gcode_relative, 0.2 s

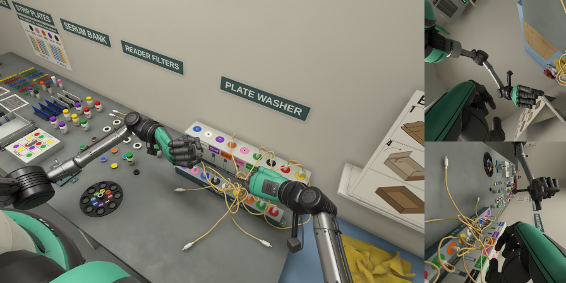R 513 -256 184, 67 16 -72, -24 97 0, 6, tips 18 32 107, 18 63 108, 6 43 74, -10 40 66, -21 39 60. L 460 -89 280, 54 -84 10, 84 54 0, 6, tips 17 -32 106, 18 -62 108, 6 -44 74, -10 -40 66, -21 -39 59. Base. Camera 77 -306 754, 63 32 -70, 51 -86 7

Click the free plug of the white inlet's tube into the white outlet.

T1 G91 G1 X-17.3 Y-13.8 Z-31.1 A-5.0 B16.5 C9.2 S6.4
